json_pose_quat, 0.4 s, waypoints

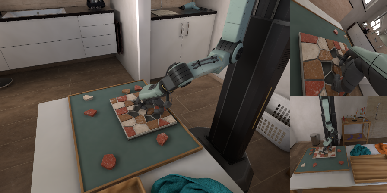R 461 7 34, -15 -16 -98, 67 -74 2, 21, tips 22 28 130, 23 82 131, 8 54 76, -14 52 68. Base. Camera 712 590 554, -30 -77 -57, -93 37 -1
{"arm": {"position": [0.461, 0.007, 0.034], "rotation": [0.047, 0.928, 0.356, -0.098], "gripper": 0.021, "thumb": [0.022, 0.028, 0.130], "index": [0.023, 0.082, 0.131], "middle": [0.008, 0.054, 0.076], "ring": [-0.014, 0.052, 0.068]}, "base": [0.000, 0.000, 0.000]}

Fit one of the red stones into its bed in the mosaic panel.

{"arm": {"position": [0.494, 0.033, 0.058], "rotation": [0.049, 0.891, 0.445, -0.081], "gripper": 0.035, "thumb": [0.020, 0.020, 0.135], "index": [0.021, 0.094, 0.136], "middle": [0.008, 0.053, 0.089], "ring": [-0.014, 0.048, 0.079]}, "base": [0.001, 0.000, 0.000]}
